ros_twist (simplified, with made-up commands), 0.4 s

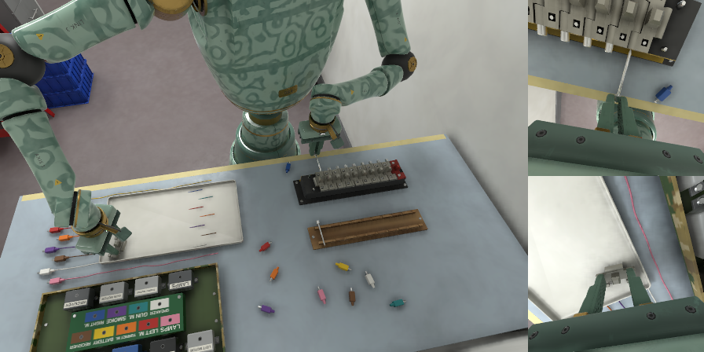R 293 -579 27, 0 -1 -100, 86 -51 1, 34. L 270 41 49, 1 0 -100, -26 -97 -1, 8. Base. Camera 699 -335 769, -48 23 -84, 43 90 0

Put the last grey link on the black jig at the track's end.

right_twist: {linear: {x: -0.001, y: -0.001, z: -0.001}, angular: {x: 0.00, y: 0.00, z: 0.00}}
right_gripper: {position: 0.034}
left_twist: {linear: {x: 0.008, y: -0.002, z: 0.000}, angular: {x: 0.00, y: 0.00, z: 0.00}}
left_gripper: {position: 0.000}
cmd_vel: {linear: {x: 0.000, y: 0.000}, angular: {z: 0.000}}
